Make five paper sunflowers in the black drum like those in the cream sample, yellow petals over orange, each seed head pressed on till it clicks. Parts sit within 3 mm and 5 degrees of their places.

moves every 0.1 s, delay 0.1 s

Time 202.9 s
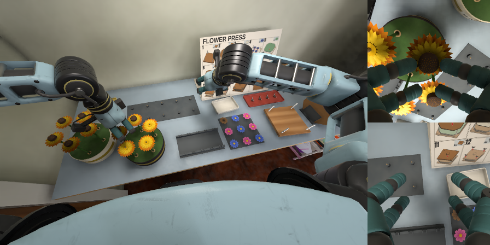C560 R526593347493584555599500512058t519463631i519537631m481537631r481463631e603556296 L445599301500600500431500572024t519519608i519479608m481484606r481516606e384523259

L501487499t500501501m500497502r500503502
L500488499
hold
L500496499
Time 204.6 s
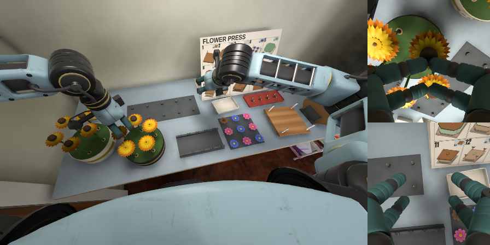C560 R526593347493584555599500512058t519463631i519537631m481537631r481463631e603556296 L446596301500600500431500572000t519507609i519492609m481492609r481508609e385523258

L500510499t500497498i500505497m500504497r500496497
L500511499t500496497i500506496m500506495r500494495
L500510499
Lt500497499
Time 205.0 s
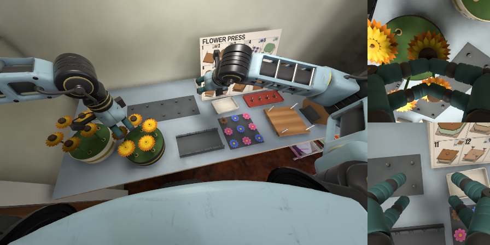C560 R526593347493583555599500512058t519463631i519537631m481537631r481463631e603556297 L446598301500600500431500572000t519505608i519494607m481494609r481506609e385522260

Lm500505497r500495497
L499502499i500505499
L499498499
L499494499
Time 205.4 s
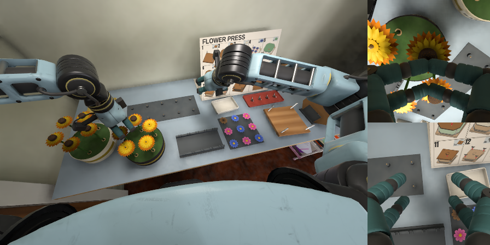C560 R526593347493584555599500512058t519463631i519537631m481537631r481463631e602556297 L446598301500600500431500572000t519505607i519494607m481494608r481506608e385522260

L499491499
hold
L500494498
hold
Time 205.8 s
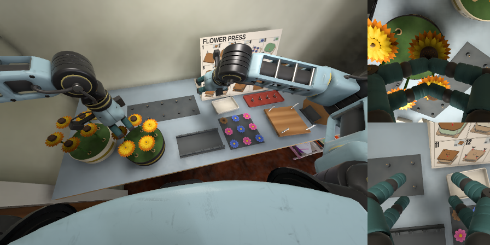C560 R526593346493584554599500512058t519463631i519537631m481537631r481463631e603556296 L446596301500600500431500572000t519505609i519494609m481494609r481506609e385522258

hold
hold
L499498502500501501500
L496496506500503501500t500501499i500500498m500500498r500500498
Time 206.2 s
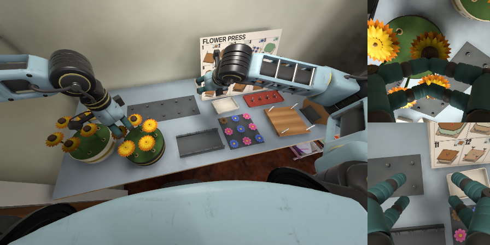C560 R526593347493584555599500512058t519463631i519537631m481537631r481463631e603556296 L446596301500600500431500572000t519505609i519494609m481494609r481506609e385522258

L490496517500508500500t500511500i500490500m500490500r500510500
L484497529500513500500t500517500i500484500m500484500r500516500
L477500541500519500500t500515501i500485501m500485501r500515501
L472502549501522500500
